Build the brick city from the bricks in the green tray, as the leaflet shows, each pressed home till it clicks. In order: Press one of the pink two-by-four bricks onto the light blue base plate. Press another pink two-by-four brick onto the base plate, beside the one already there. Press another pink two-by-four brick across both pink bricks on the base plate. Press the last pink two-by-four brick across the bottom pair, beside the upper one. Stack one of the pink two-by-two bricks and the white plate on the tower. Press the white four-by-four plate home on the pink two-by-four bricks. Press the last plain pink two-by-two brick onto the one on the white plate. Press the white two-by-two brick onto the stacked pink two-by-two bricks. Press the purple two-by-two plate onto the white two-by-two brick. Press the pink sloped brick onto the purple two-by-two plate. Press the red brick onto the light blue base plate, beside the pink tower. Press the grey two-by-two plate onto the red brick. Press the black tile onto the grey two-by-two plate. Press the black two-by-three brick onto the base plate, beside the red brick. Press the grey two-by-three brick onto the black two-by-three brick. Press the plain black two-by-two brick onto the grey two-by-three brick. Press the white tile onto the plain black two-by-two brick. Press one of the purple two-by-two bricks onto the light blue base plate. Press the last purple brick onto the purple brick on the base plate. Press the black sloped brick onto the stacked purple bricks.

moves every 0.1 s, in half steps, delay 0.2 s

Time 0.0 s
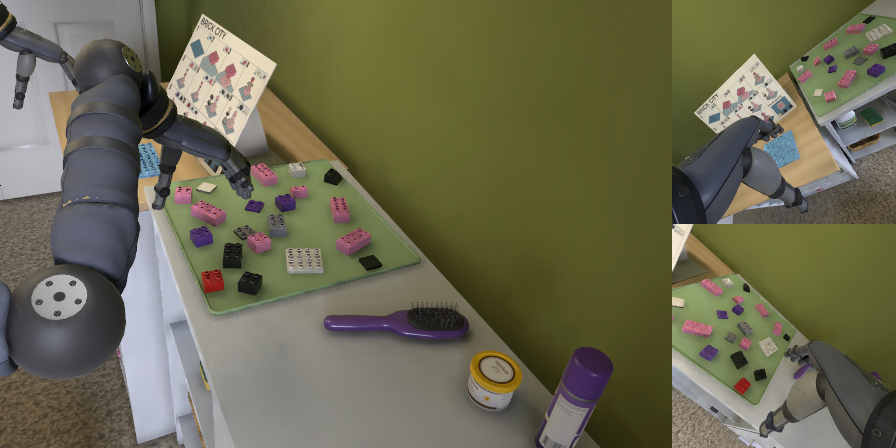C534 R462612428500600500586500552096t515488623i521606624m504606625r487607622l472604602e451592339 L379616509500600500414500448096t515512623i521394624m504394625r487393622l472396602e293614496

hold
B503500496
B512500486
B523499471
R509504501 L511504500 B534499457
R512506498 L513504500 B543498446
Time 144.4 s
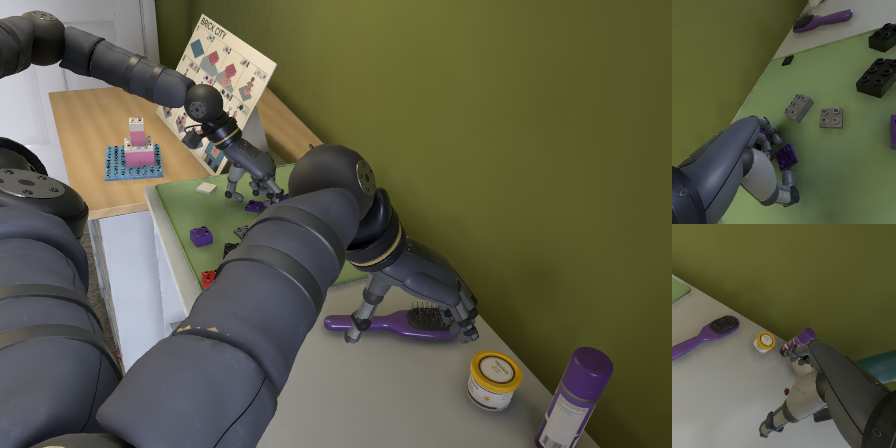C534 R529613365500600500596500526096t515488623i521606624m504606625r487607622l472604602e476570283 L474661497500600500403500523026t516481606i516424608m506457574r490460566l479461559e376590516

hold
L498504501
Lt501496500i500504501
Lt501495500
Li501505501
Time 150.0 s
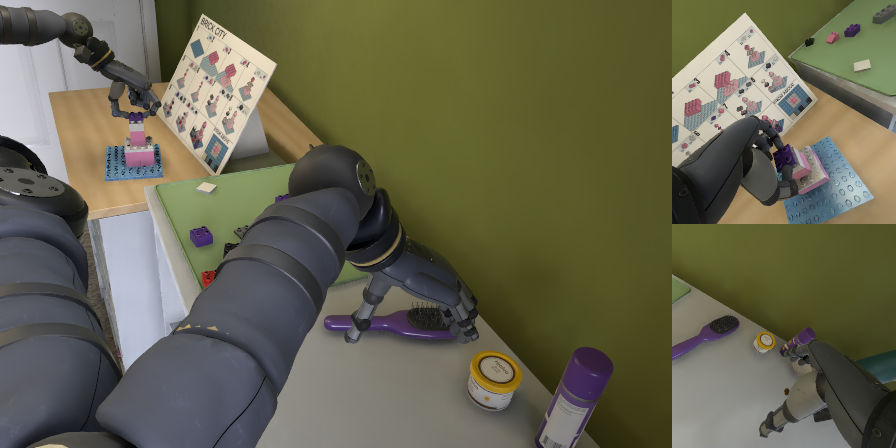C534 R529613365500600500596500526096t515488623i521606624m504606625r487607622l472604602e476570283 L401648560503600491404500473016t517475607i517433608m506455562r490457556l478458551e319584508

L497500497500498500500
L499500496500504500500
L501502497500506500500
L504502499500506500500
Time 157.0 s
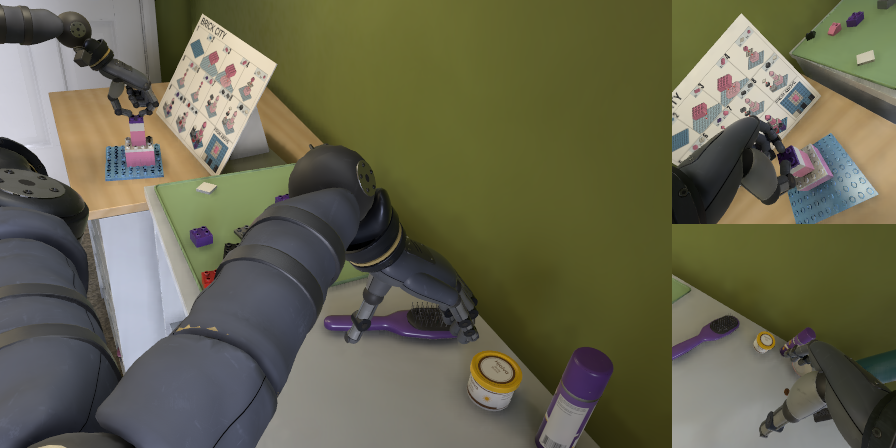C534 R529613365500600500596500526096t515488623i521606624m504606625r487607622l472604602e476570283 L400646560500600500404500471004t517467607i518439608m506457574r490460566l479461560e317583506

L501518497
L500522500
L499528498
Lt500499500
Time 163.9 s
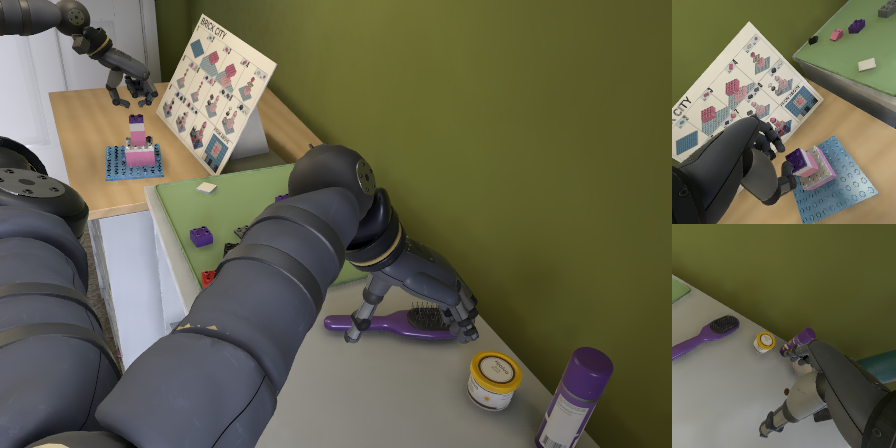C534 R529612365500600500596500526096t515488623i521606624m504606625r487607622l472604602e476570283 L400640561500600500404500471007t518469608i518438609m506457574r490460566l479461560e316582506

hold
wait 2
Lt500500502i500499502m500500501
Lt501506508i498490511m499500510
Lt501524517i499475517m498486534
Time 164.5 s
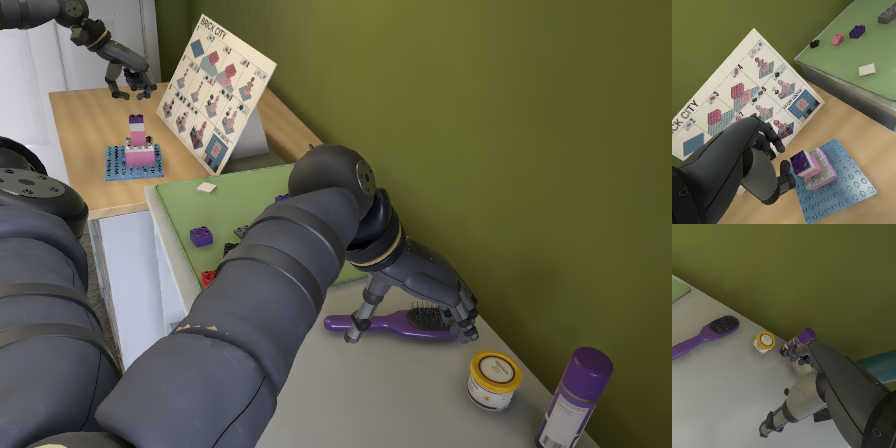C534 R529613365500600500596500526096t515488623i521606624m504606625r487607622l472604602e476570283 L400636561500600500404500471005t517467606i518439608m506457574r490460566l479461560e316582506

Lt498537516i502463514m498458547
Lt499534509i506467505m500445539
Lt499522500i506484500m500456517
Lt499511498i505494499m502478503
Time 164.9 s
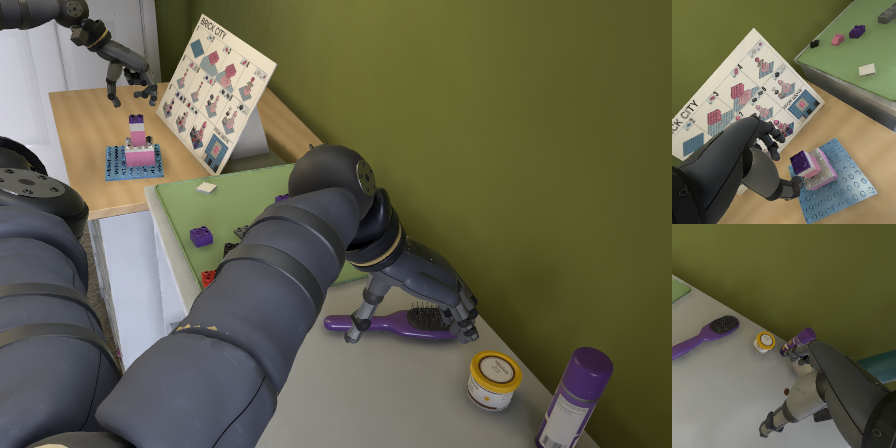C534 R529613365500600500596500526096t515488623i521606624m504606625r487607622l472604602e476570283 L400636561500600499404499471061t517496625i518407626m504434617r490460566l479461560e316582506

Li502497499m501487499
hold
hold
L516500486t499492501i500508500m500511500
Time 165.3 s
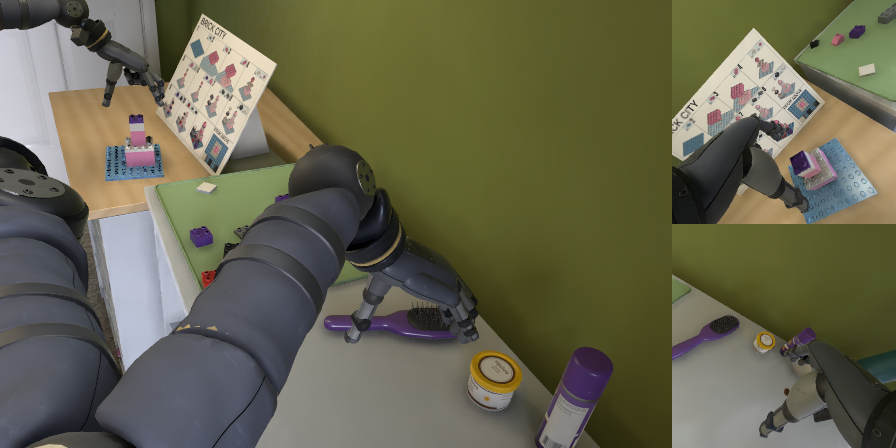C534 R529613365500600500596500526096t515488623i521606624m504606625r487607622l472604602e476570283 L400636561500600499404499471096t516512623i523396625m506396625r490460566l479461560e316582506

L536502470t499484501i500511500
L557502451t500485501i500511500m500513500
L574502441t500488500i501511500m501512500
L585504435t500487500i501512500m501512500e533494520
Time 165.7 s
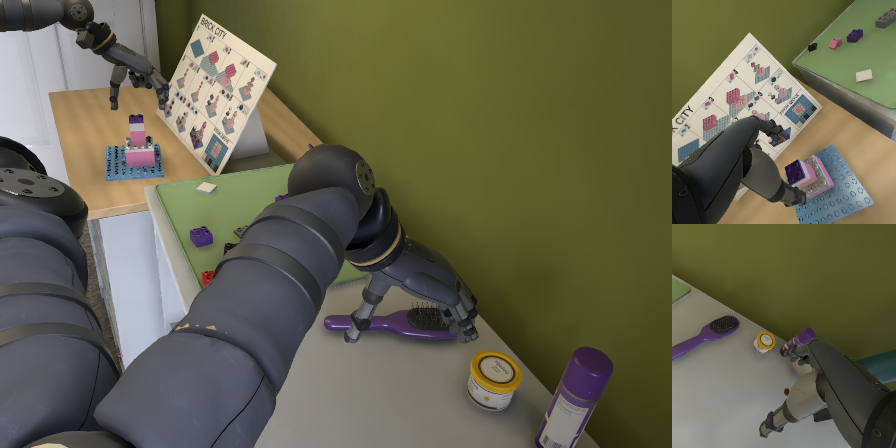C534 R529612365500600500596500526096t515488623i521606624m504606625r487607622l472604602e476570283 L405637556500600499404499471081t515501624i523406625m506405625r490460566l479461560e317582506

L587506436t500486500i500512500m500512500e542492523
L590504437i500511500m500511500e551492524
Re500506500 L591504441t501491499i499504500m500505499r500500499l500500499e560494525
L594504444502498499500t500501500i500503500m500502500r499500500l500500499
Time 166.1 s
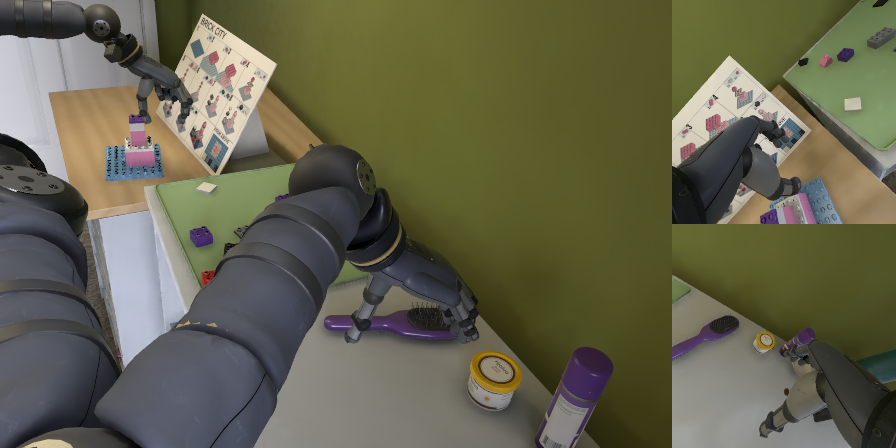C534 R529613365500600500596500526096t515488623i521606624m504606625r487607622l472604602e476569283 L423638543499600500404499471051t515485624i524419625m506419625r490460566l479461560e324581510

L595504446t500494499i500505499m500504499r500500499
L596502448t501481496i499513498m499511498r500500497l500500498
L597504452499500498500t500495500i500503500m500502500r500499500l500500501e591494516
L599504455t500506501i500496501m500497501r500500501
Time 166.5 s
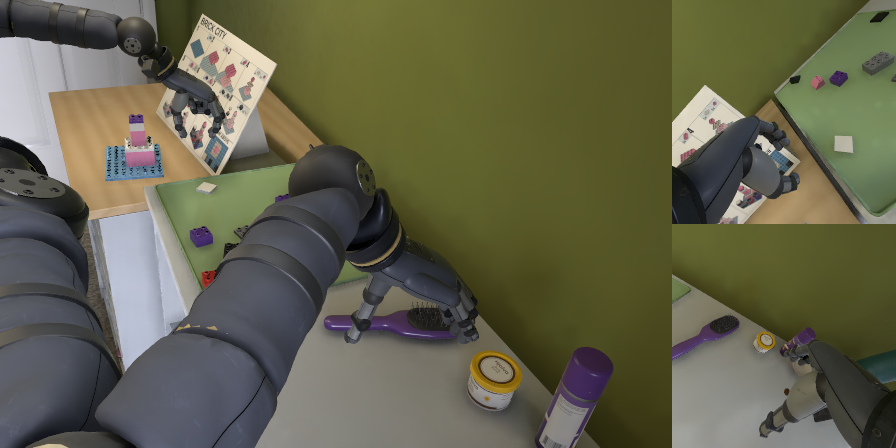C534 R529613365500600500596500526096t515488623i521606624m504606625r487607622l472604602e476569283 L446639529499600500405499470033t515476623i523428625m506427624r490460565l479461559e344580517

L600504459t499512502i501493501
L603504460
L604504464
L603510467e603502484
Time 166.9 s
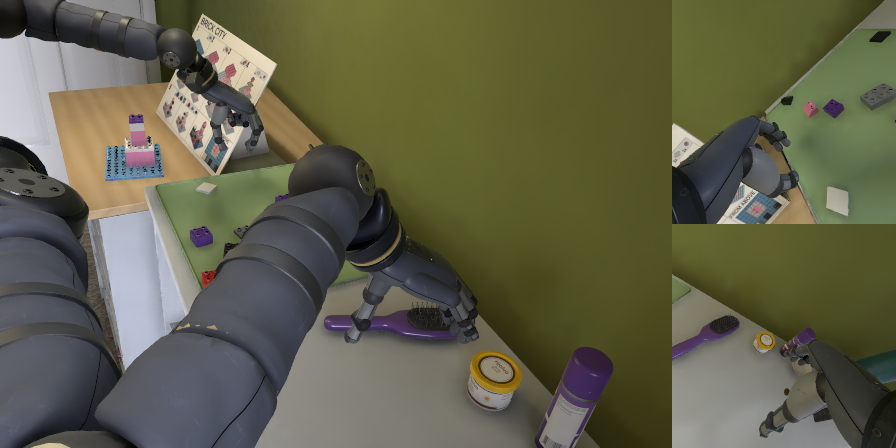C534 R529613365500600500596500526096t515488623i521606624m504606625r487607622l472604602e476569283 L465640521500600500404500470040t515480624i524425625m506425625r490460566l478461560e360579518

L600516470
L592524477502498499500
L577534483
L550542490
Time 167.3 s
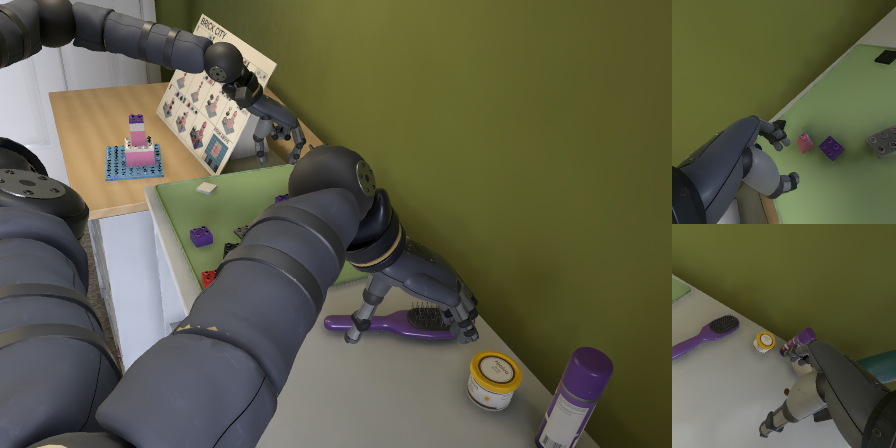C534 R529613365500600500596500526096t515488623i521606624m504606625r487607622l472604602e476570283 L487642513500600500405499470042t515481624i524425625m506425625r490460566l478461560e382581514

L522540496
L504526500
hold
hold
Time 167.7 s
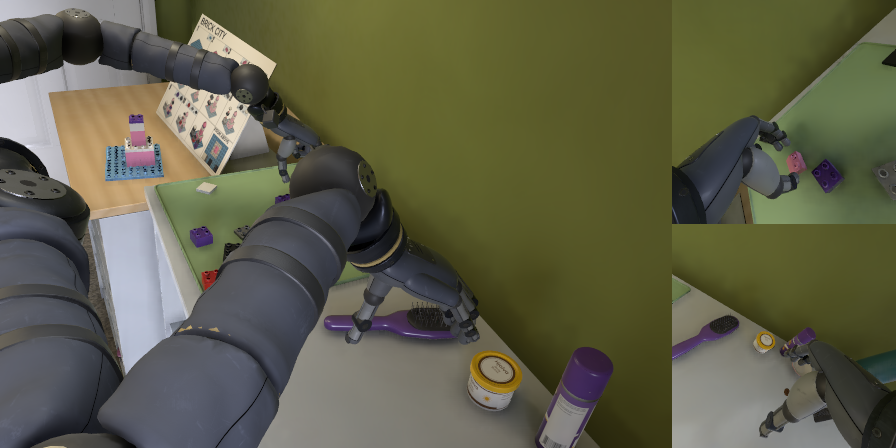C534 R529613365500600500596500526096t515488623i521606624m504606625r487607622l472604602e476570283 L497650511499600500405499470042t515481624i524425625m506425625r490460566l478461560e394586510

hold
L500510500
L500522500500498500500
L500528500
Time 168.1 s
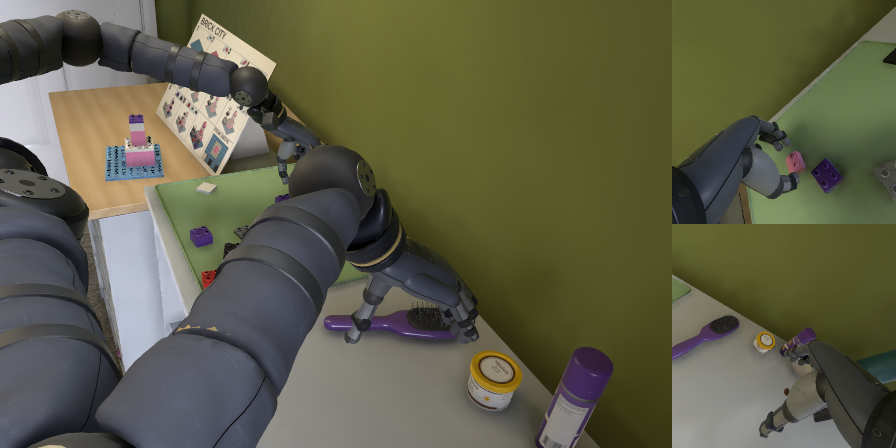C534 R529613365500600500596500526096t515488623i521606624m504606625r487607622l472604602e476570283 L497651511500600500405500470042t515481624i524425625m506425625r490460566l478461560e395587509

L500524500
L500518500e506504498
L500512500
L500506500
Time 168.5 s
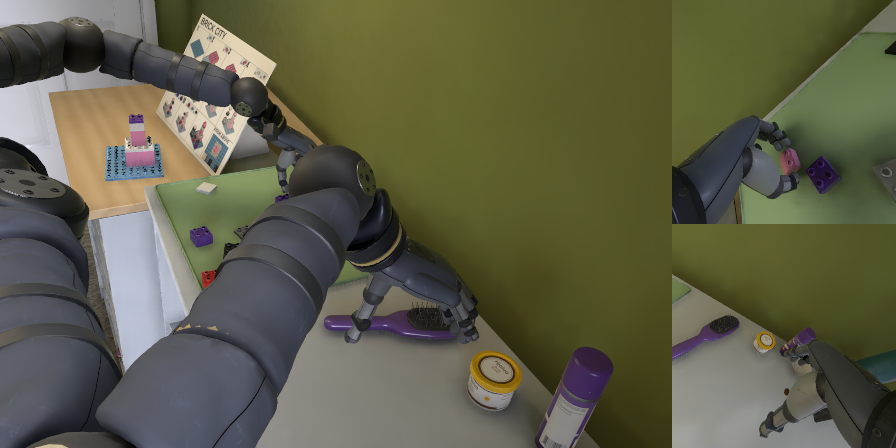C534 R529613365500600500596500526096t515488623i521606624m504606625r487607622l472604602e476570283 L497656511500600500405500469042t515481624i524425625m506425625r490460566l478461560e395590509

hold
hold
Lt500496500i500504500m500504500
Lt500495500i500505500
Li500505500m500505500
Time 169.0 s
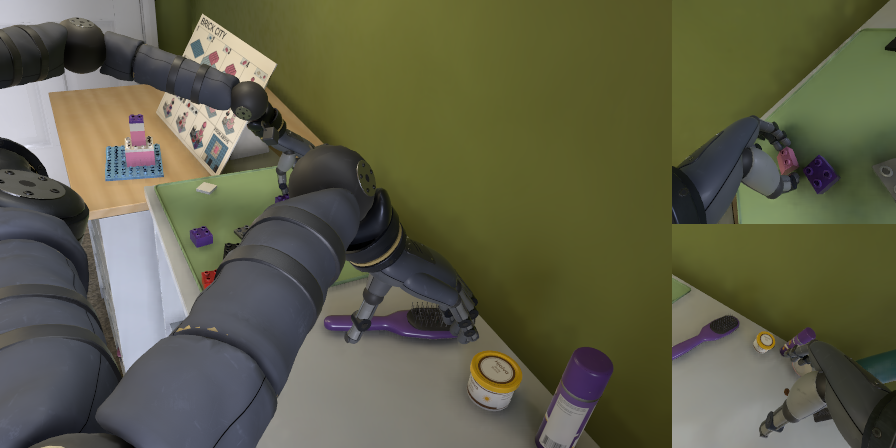C534 R529613365500600500596500526096t515488623i521606624m504606625r487607622l472604602e476570283 L497658511500600500405500469042t515481624i524425625m506425625r490460566l478461560e396590509

Lt500496500i500505500m500505500
Lt500497500i500505500
Lt500497500i500505500m500505500
Lt499500500i500501500m500501500
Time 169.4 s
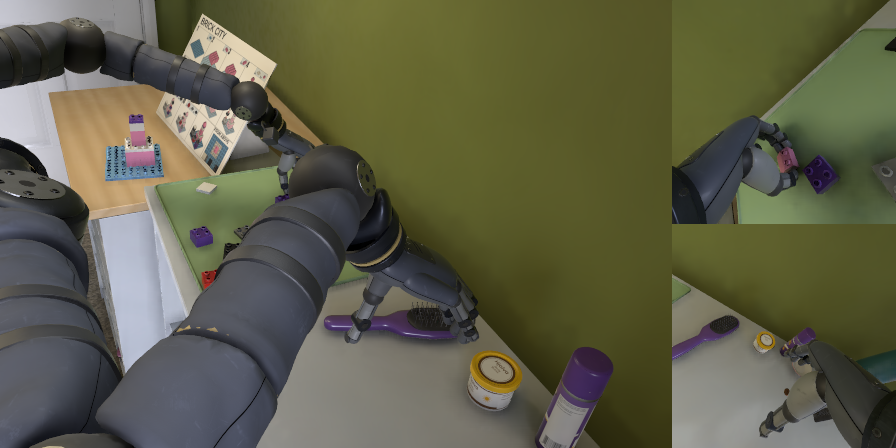C534 R529613365500600500596500526096t515488623i521606624m504606625r487607622l472604602e476570283 L497658511500600500405500469031t515476624i524431625m506430625r490460566l478461560e396590509

Lt501484496i499507498m500506498r500500499l501500498
Lt503469489i498514495m499513494r500500497
Lt505459482i497520493m499518492l501500497
Lt505461483m499518492r500500497
